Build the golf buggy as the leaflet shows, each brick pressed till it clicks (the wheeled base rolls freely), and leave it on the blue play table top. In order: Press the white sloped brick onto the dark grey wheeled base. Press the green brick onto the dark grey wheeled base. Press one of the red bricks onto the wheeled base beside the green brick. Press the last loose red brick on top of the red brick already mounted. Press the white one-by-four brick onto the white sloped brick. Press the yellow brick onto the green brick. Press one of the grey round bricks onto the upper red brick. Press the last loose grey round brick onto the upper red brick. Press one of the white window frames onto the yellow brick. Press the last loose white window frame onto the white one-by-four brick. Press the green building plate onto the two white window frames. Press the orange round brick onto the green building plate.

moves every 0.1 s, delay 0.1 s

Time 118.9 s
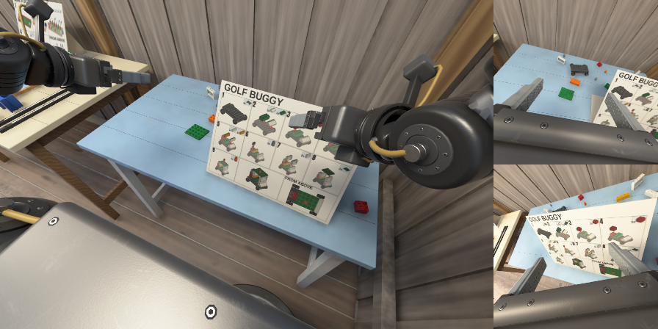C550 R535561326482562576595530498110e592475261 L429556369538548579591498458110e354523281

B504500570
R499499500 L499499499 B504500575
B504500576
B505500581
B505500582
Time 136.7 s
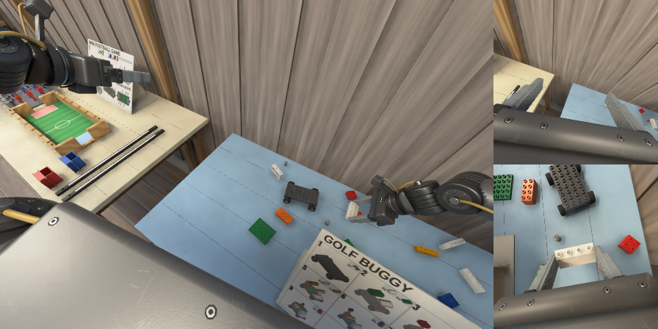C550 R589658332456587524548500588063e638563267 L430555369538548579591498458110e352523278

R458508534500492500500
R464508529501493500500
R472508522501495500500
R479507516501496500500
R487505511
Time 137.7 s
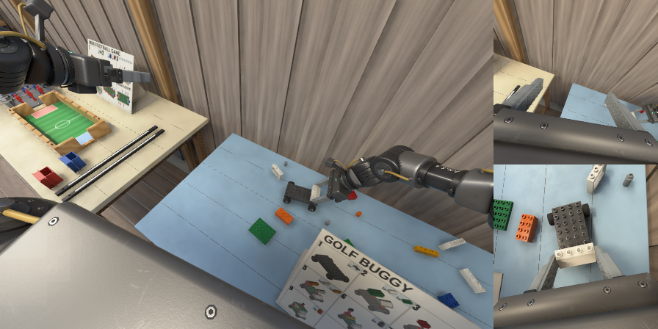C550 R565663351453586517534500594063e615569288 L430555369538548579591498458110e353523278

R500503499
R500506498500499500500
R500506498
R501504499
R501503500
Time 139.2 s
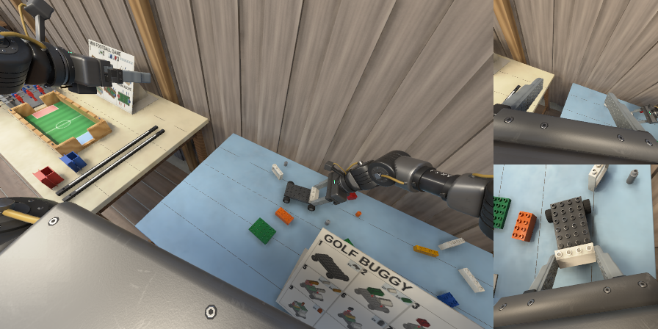C550 R565667352451586517533500594063e614573289 L430555369538548579591498458110e353523279

R501502499
R500501500
hold
hold
hold
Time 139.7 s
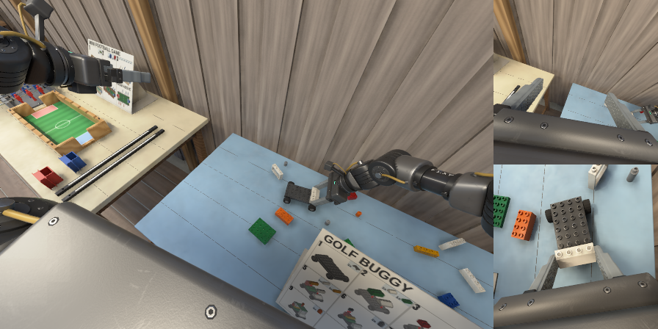C550 R565667351452586517533500594063e614572288 L430555369538548579591498458110e353523278

hold
R500501500500500500514
R500501500500500500511
hold
hold
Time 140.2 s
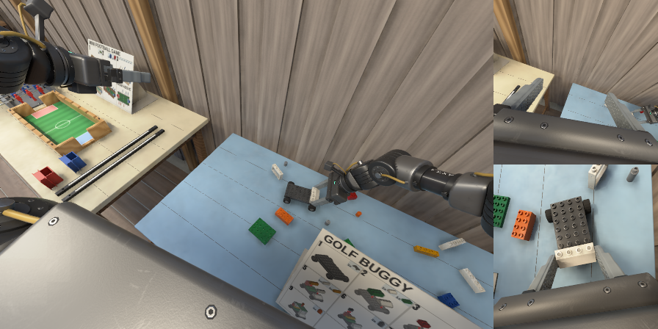C550 R565667351452586517533500594072e614572288 L430555369538548579591498458110e353523278

hold
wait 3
R500487500
R501476497500501500500
R508475484500508500500
R514485469499515499500
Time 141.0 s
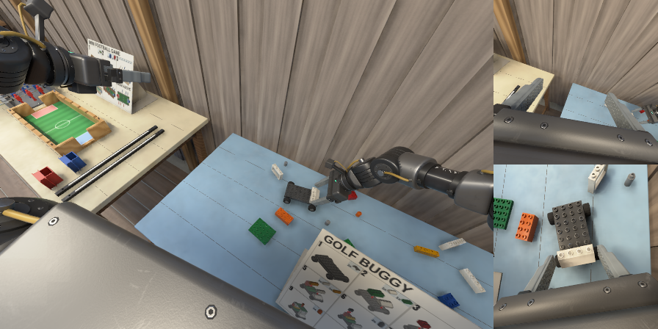C550 R565662351452586517534500594074e616569287 L430555369538548579591498458110e352523278

R519492460499519499500
R520497458499520499500e537496463
R520501457499521499500e533499462
R518502458499520498500e528503463
R518504457498520498500e525506463
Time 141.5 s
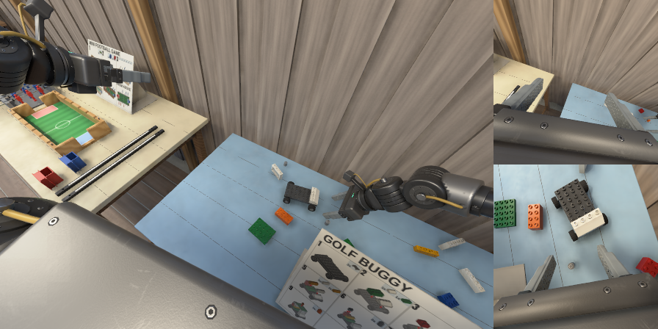C550 R573658333461587529561500580074e634566271 L430555369538548579591498458110e352523278

R519506458498520499500e521506465
R520509458498520499500
R520510459498520499500
R516510465499517499500
R512510472499514500500
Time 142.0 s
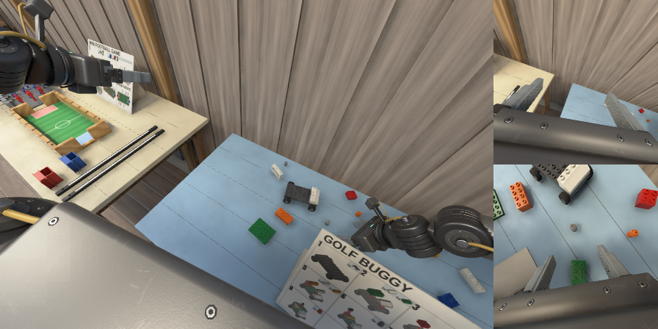C550 R583662312476589538584500554074e645569253 L430555369538548579591498458110e352523278

R508509481499509500500
R505506488499506500500
hold
R501501498
hold
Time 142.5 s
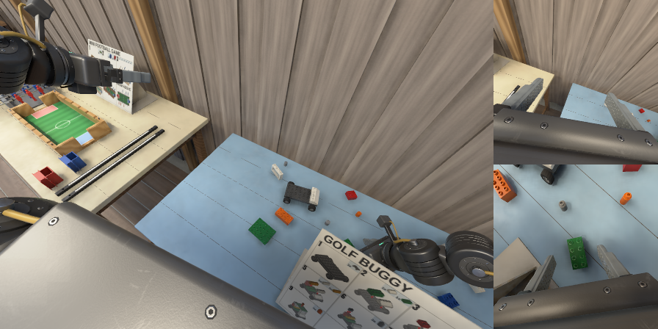C550 R587665303482590540592500540074e648572245 L430555369538548579591498458110e352523278

hold
R499512503500500500478
R498523506
R498525505
R499518502
R500509500
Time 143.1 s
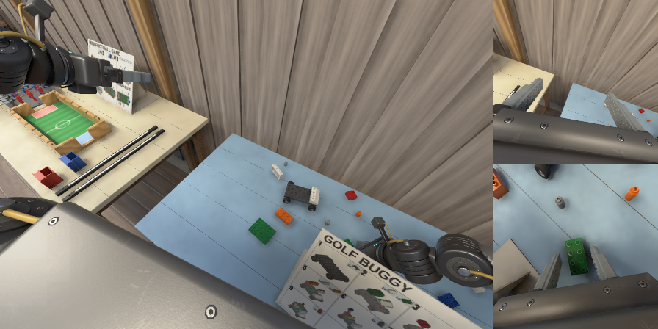C550 R587671304482590540592500540052e646577247 L430555369538548579591498458110e352523278

hold
hold
hold
hold
R500500500500501500460
R500500500500500500460
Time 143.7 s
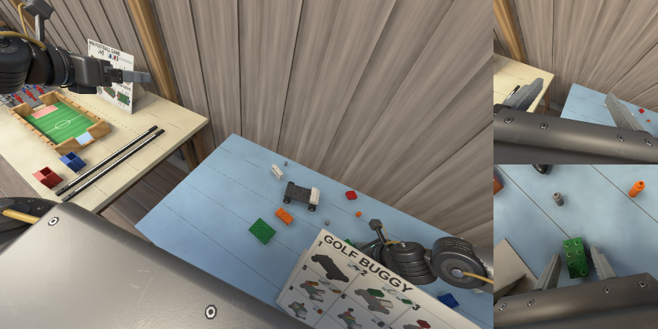C550 R587674304482590540592500540052e645579246 L430556369538548579591498458110e352523278

R500500500500500500460
R500500500500500500460
hold
hold
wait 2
R500488500e502491502
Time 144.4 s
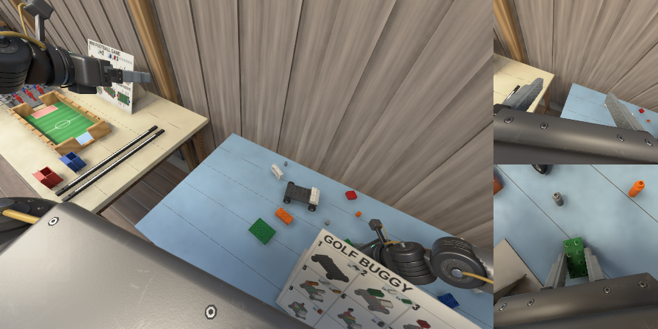C550 R587674304482590540592500539030e645579246 L430555369538548579591498458110e352523278

R499476502500501500500e503482506
R491470515500506500500
R481473529500513500500
R474478539500516499500
R471482542500517499500
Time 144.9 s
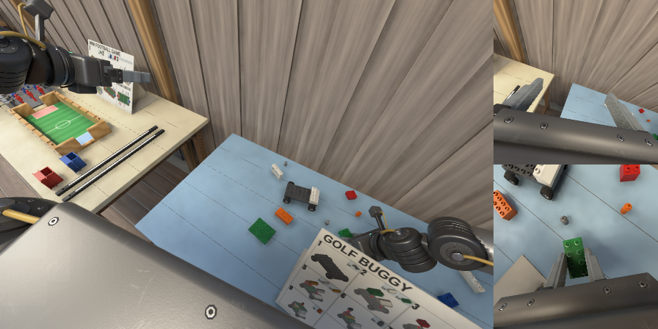C550 R582663312487590542596501529030e644573254 L430555369538548579591498458110e352523279

R470486544500517500500
R470490543500518500500
R471493544500518500500
R471495543500517500500e449496546
R470497543500517500500
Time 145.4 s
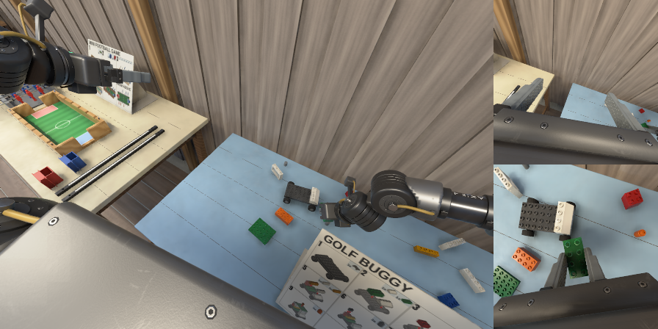C550 R567658333500590544600501500030e624571280 L430555369538548579591498458110e352523278

R470498542500517500500
R473501538500515500500
R478502533500513500500
R482503526500511500500
R487504519501508500500
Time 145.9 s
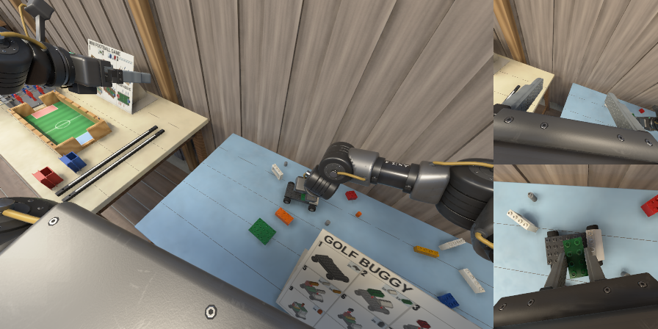C550 R554658352511590542597501474030e600572296 L430556369538548579591498458110e353523278

R491504512501505500500
R495502508500503500500
R498500504500502500500
hold
hold
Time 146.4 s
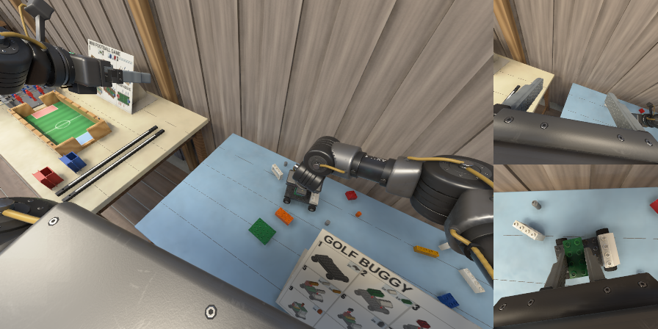C550 R551659357514590541594501467030e590573299 L430556369538548579591498458110e353523278

hold
R500507500
R500514500
R500515500
R501512499
R500506500
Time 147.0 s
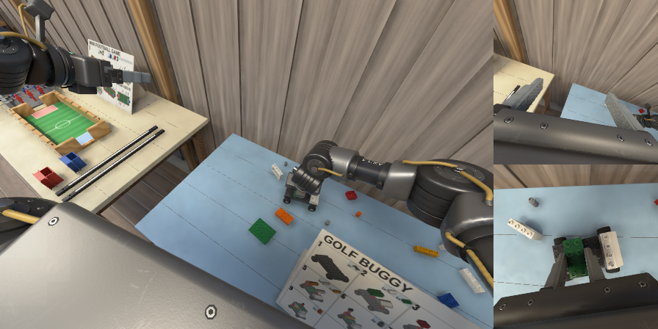C550 R551663357514590541594501467030e589576299 L430556369538548579591498458110e352523278

R500504500
R500503500
R500504499
hold
hold
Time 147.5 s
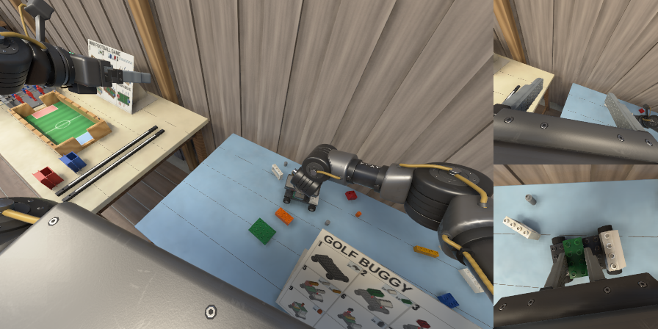C550 R551666357514590542594501467030e589577299 L430556369538548579591498458110e353523278

hold
R501508500
R500513500
R501514499
hold
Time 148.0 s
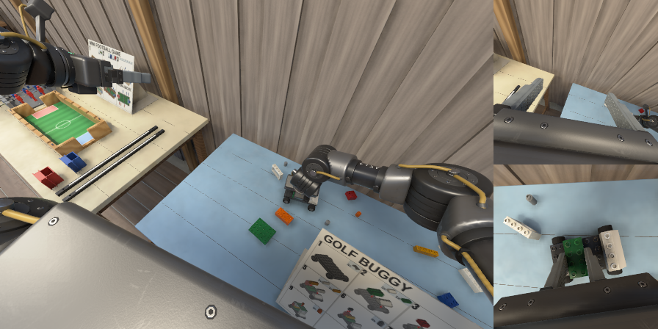C550 R550666358514590542594501467030e589578299 L430556369538548579591498458110e353523279

R502508499
R502503499
R501502499
hold
hold
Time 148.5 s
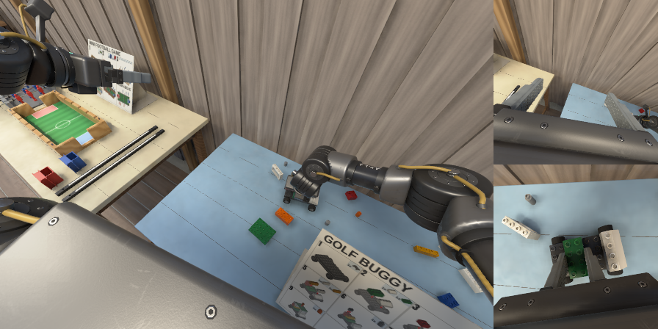C550 R551666357514589542594501467030e589578299 L430556369538548579591498458110e352523278

hold
R501502500499500500515
R501502500499500500511
hold
hold
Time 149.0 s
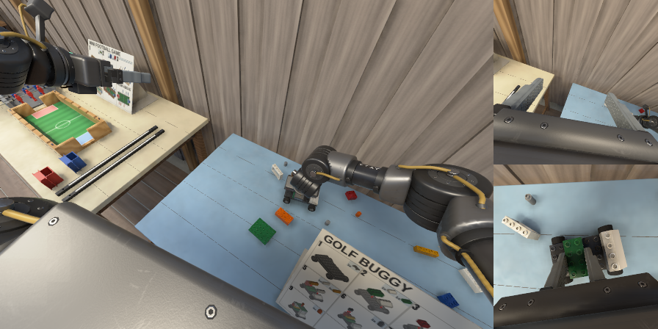C550 R551666357514590542594501467036e589578299 L430556369538548579591498458110e353523278

hold
hold
hold
R500489499500500500510
R502478498500499500500
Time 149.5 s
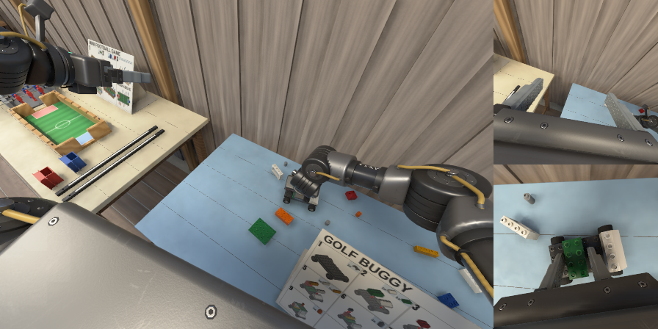C550 R551667357514590542594501467041e589578299 L430556369538548579591498458110e353523278

R516473488502493500500
R532478477503487499500
R545487470504484499500
R550495470503485499500e566488465
R551501470503486500500e563491458
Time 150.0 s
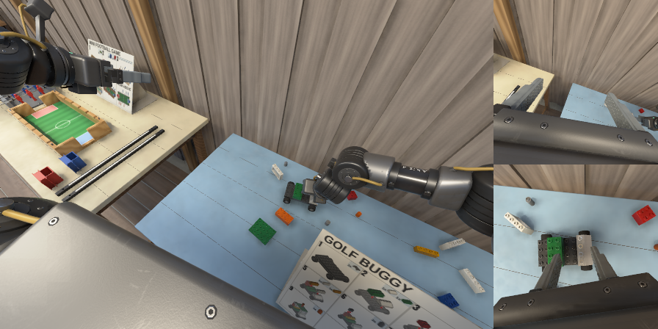C550 R563657348508588547599500483051e607571293 L430556369538548579591497458110e353523278

R549504471503488500500
R549506469502489500500
R549507467502490500500
R549507466502491500500
R548507465502492500500
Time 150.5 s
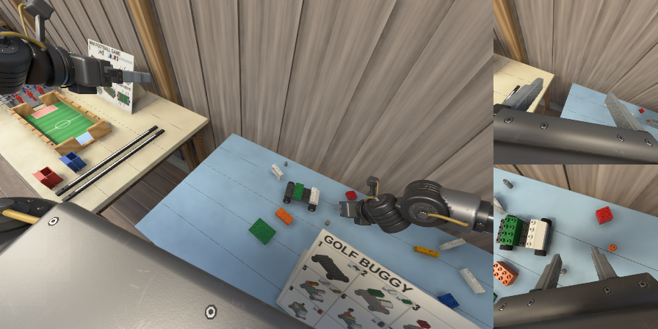C550 R586658335499586551600500501051e635569270 L430556369538548579591497458110e353523278

R546506465502493501500
R545507463502494501500e527497442
R544507461502495500500e523494443
R543505460502495500500
R542505458502496500500
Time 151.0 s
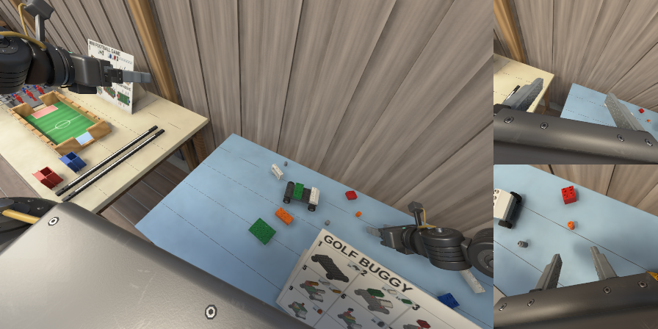C550 R611662315493584554599500513051e650568241 L430556369538548579591498458110e352523278

R540505457502497501500
R539505456502498501500
R537503455502498500500
R536503452502499500500
R533503452
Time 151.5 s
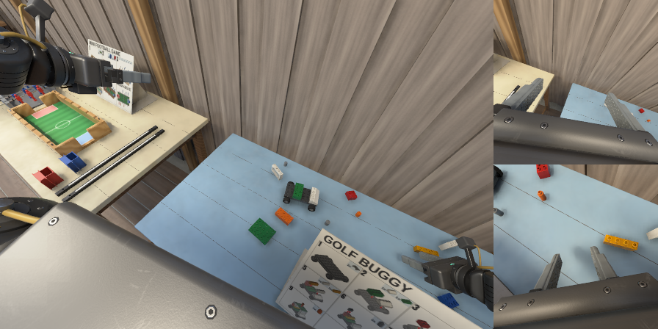C550 R631664293490582556598500518051e655565213 L430556369538548579591498458110e352523278

R531503450502501500500
R529502448502502500500
R526501447502503501500
R524500446501504501500
R519500444501506500500
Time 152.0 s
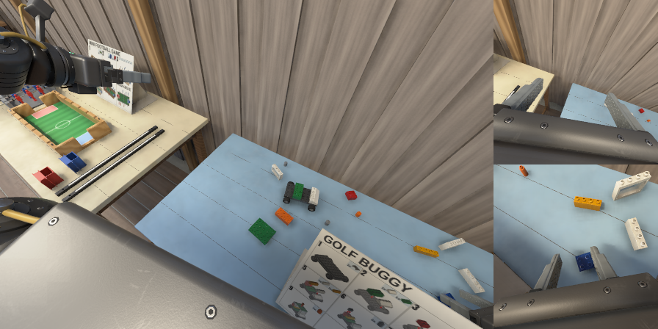C550 R645665268491580559599500515051e654560190 L430556369538548579591498458110e352523278

R515500442502507500500
R509499442502509500500
R504499441502511500500
R495499443502512500500
R489500443502514500500e494487487 Le500500500
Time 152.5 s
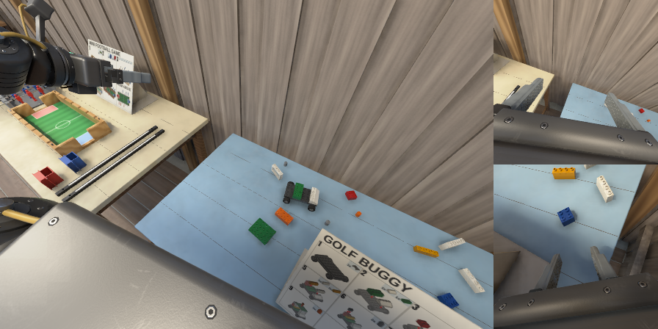C550 R651665239500579562600500500051e648553172 L430556369538548579591498458110e352523278

R480500446502517500500e499494497
R473501452501518500500e504504506
R471501463501517500500e506514510
R473502471501514500500
R480502482501510499500
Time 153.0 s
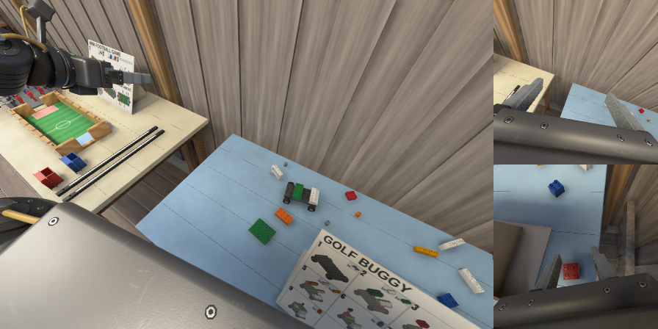C550 R641665217515577561597500476051e647552170 L430556369538548579591498458110e352524278

R486501490501507499500
R493501496
hold
hold
R500512505
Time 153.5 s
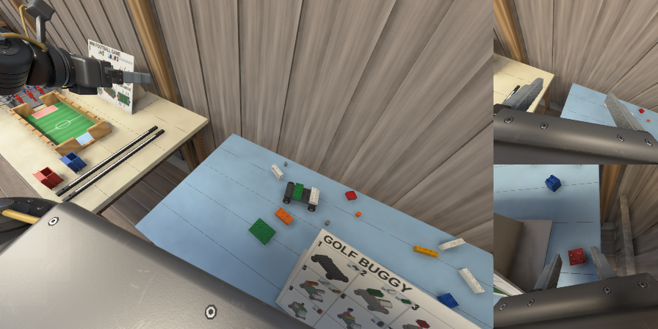C550 R635665211523577560594500465051e648558173 L430556369538548579591498458110e352523278

R500522509
R500524508e500523508
R501518503e499516504
R500510500e499507500
hold
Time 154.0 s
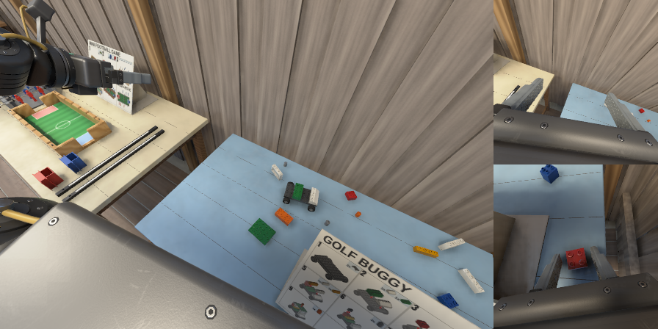C550 R635674214522577560594500466051e648566176 L430556369538548579591498458110e352523278

hold
hold
hold
R500500500500500500460
R500500500500500500460
R500500500500500500460
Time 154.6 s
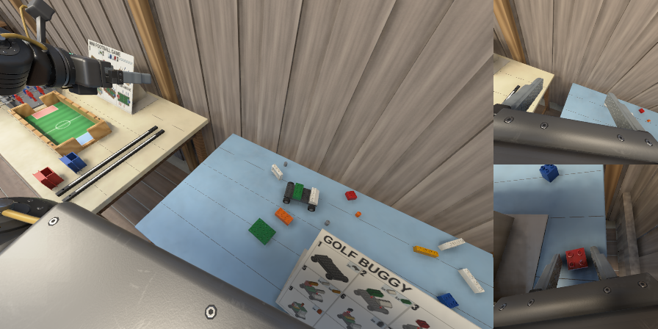C550 R636674214522577560594500466051e648567176 L430556369538548579591498458110e352524278

R500500500500500500460
R500500500500500500469
hold
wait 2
R500488500
R502477502500499500500
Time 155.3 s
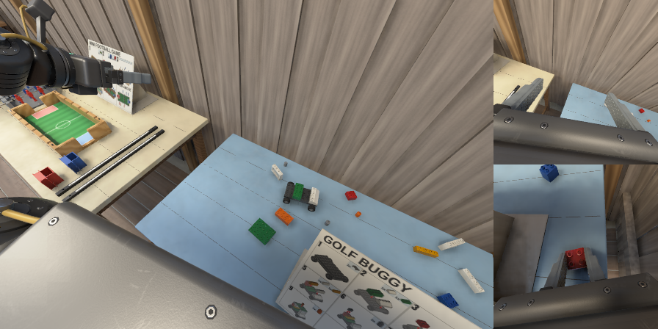C550 R635674214522577560594500466030e648567176 L430556369538548579591498458110e352524278

R514477516501492500500
R526486531501484500500
R533491542500480500500
R530492546499480501500
R521492549500480501500
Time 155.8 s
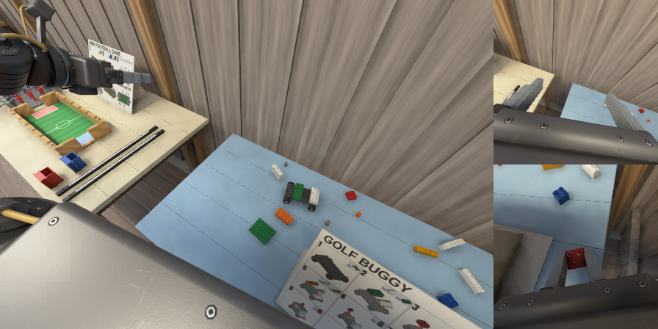C550 R645666227510576564599500485030e648553173 L430556369538548579591498458110e352524278

R512493552500480500500
R501493555500480500500
R491494557500480500500
R482495555499482500500
R476495553499483500500
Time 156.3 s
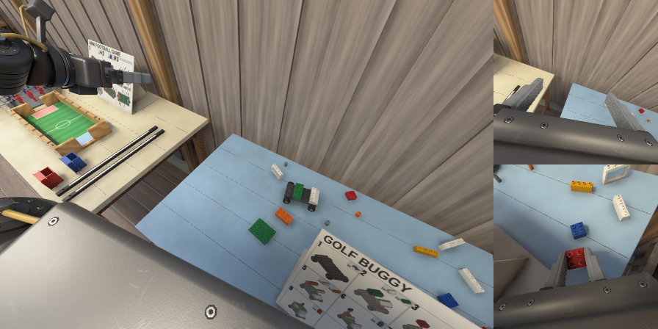C550 R648663251489576564599500516030e650554176 L430556369538548579591498458110e352524278

R471495551500484500500
R468496549500484500500
R465497547500485500500
R463497545500486500500
R461497544500487500500
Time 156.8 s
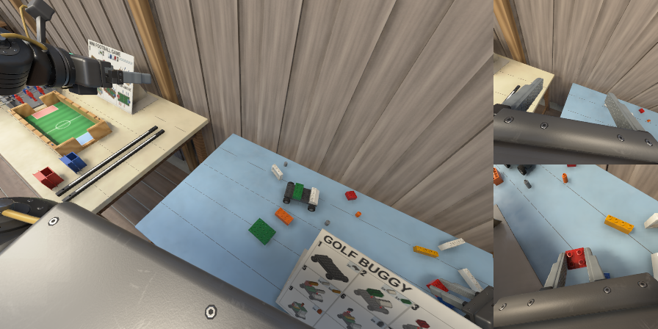C550 R632661278471576558589500545030e653565189 L430556369538548579591498458110e352524278

R461497543500487500500
R459498542500488500500
R459498541500488499500
R457498540499488499500e497516548
R457498539499488500500e495513551
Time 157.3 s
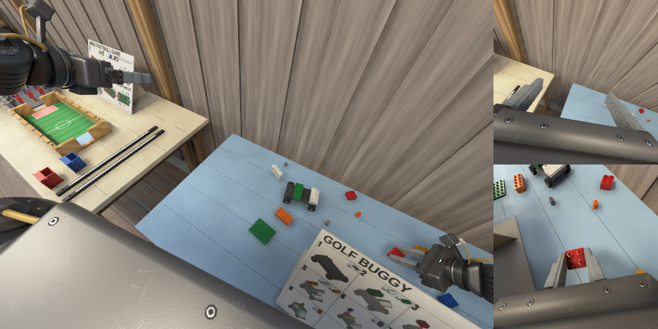C550 R613660297460576551579500562030e653575208 L430556369538548579591498458110e352524278

R456499538500489500500
R456499538500489500500
R455499537500489500500
R455498538500489500500
R454499537500490500500
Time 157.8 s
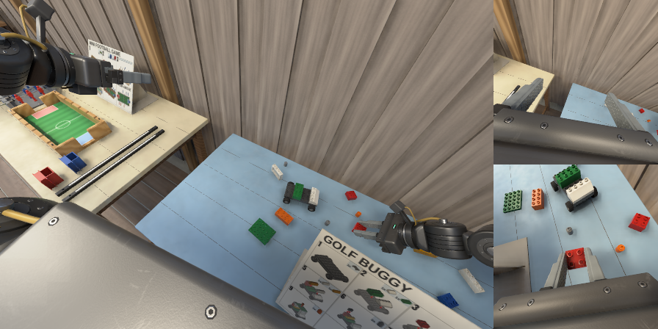C550 R589659318450576541563500577030e648582234 L430556369538548579591498458110e352523278

R455499536500490500500
R454500535500490500500e473501554
R454499535500489499500e470497554
R454499535500490499500e466498552
R454500534500490500500
